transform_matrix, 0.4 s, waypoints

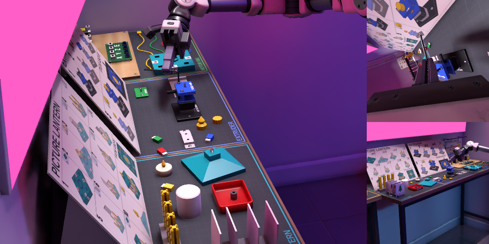R 775 14 115, 17 85 -49, -8 -49 -87, 3. Camera 614 1486 763, 8 -87 -48, -100 -5 -7
matrix: 0.983 -0.077 0.167 0.775 -0.183 -0.489 0.853 0.014 0.016 -0.869 -0.495 0.115; gripper: 0.003

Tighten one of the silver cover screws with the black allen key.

matrix: 0.941 -0.158 0.299 0.774 -0.338 -0.469 0.816 0.009 0.011 -0.869 -0.495 0.112; gripper: 0.000
